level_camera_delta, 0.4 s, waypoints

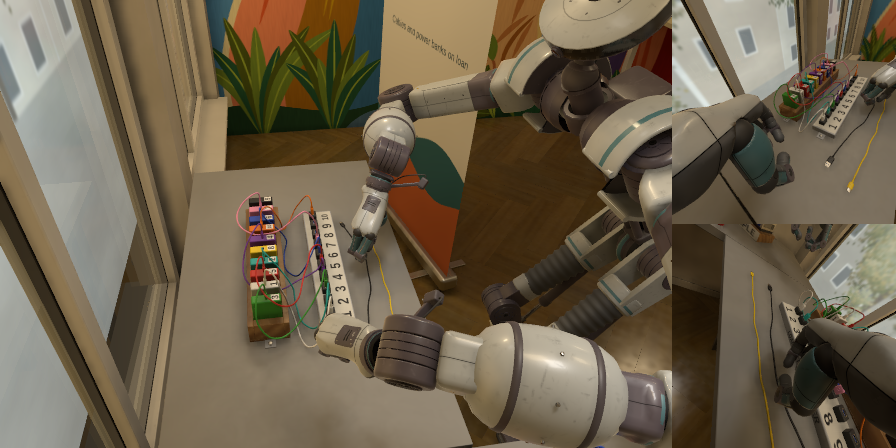R 72 858 978, -13 99 1, -43 -5 -90, 4, tips 24 40 133, 26 76 135, 9 54 93. L 32 735 571, 13 93 35, 89 4 -45, 9, tips 24 -37 133, 26 -79 136, 9 -54 93. Base. Camera 880, 0 61 79, 100 0 0

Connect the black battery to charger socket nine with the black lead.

R504504502496549494499t500500500i500500500m500500500 L500500500500500500499t500500500i500500500m500500500 B500500500
